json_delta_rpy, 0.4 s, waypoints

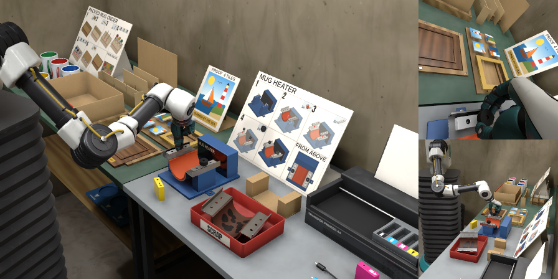R 450 -389 107, 0 0 -100, 82 57 0, 19, tips 18 30 124, 23 64 125, 6 64 124, -10 40 60, -21 39 55. Base. Camera -769 -1297 952, 74 48 -48, 54 -84 0

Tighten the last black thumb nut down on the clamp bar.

{"arm": {"position": {"x": 0.7, "y": 0.3, "z": 0.9}, "rotation": {"roll": 0.1, "pitch": 0.2, "yaw": -35.4}, "grip": 0.03, "thumb": {"thumb_x": -2.1, "thumb_y": 22.9, "thumb_z": -8.0}, "index": {"index_x": -1.1, "index_y": -11.8, "index_z": -3.0}, "middle": {"middle_x": 0.0, "middle_y": -8.8, "middle_z": -3.0}, "ring": {"ring_x": -0.5, "ring_y": 1.4, "ring_z": -3.2}, "little": {"little_x": -0.1, "little_y": 1.3, "little_z": -3.0}}, "base": {"forward": 0.0, "left": 0.1, "turn_left": 0.0}}
